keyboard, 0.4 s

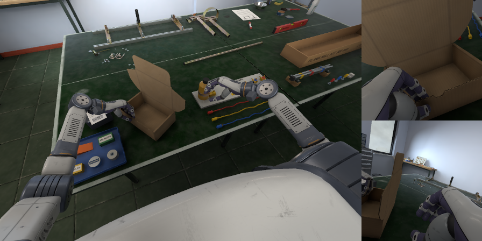R 129 465 462, -62 78 5, -53 -47 71, 25, tips 15 26 124, 21 67 126, 4 67 125, -12 68 122, -27 70 109. L -251 589 429, 40 91 -13, -57 14 -81, 4, tips 15 -36 125, 21 -55 126, 4 -56 125, -13 -54 122, -28 -55 109. Base. Camera 1425, 0 82 57, 100 0 0

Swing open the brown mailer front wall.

L> d29 s28 q13 x4 thumb 1 -12 -5 index 0 5 -3 middle 0 2 -2 ring 0 2 -1 little 0 3 0
